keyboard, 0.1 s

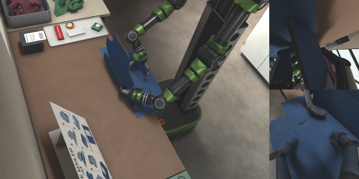R 178 1202 951, -9 66 -75, -100 -7 6, 95, tips 0 -57 145, 12 55 147, -12 55 147. L 114 1189 846, -51 50 70, -85 -42 -32, 32, tips 0 25 146, 12 -24 147, -12 -24 147. Base. Camera 1223, 11 81 58, 99 -14 0

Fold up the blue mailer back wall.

R> z3 L> x2 thumb 0 1 0
